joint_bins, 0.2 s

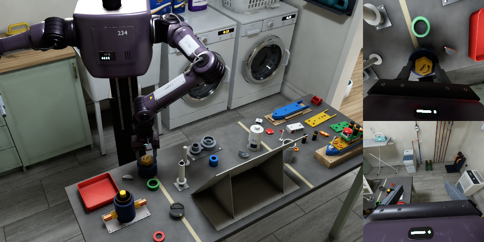R joints -25 72 56 118 -65 6 -96, 511 -384 476, 78 35 -52, 41 -91 0, 110. L joints 88 23 -128 114 -54 -16 -1, 322 89 76, 0 -1 -100, 6 -100 0, 58. Torso joints 825. Base. Camera 1372 111 1107, -78 9 -62, 11 99 1

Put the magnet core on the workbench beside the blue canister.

128 128 128 128 128 128 128 255 136 131 133 137 121 132 134 135 128 128 128 128
